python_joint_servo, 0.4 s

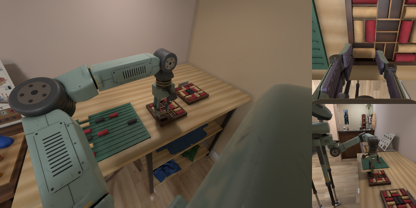R joints -2 111 82 104 68 92 91, 507 -382 69, 0 0 -100, -26 -97 0, 43. Torso joints 596. Base. Camera 217 -59 475, 55 -53 -65, -70 -72 0
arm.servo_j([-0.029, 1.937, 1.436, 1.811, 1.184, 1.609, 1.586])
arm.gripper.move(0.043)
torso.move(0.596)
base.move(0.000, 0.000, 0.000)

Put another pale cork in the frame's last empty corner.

arm.servo_j([-0.028, 1.918, 1.459, 1.825, 1.208, 1.588, 1.580])
arm.gripper.move(0.039)
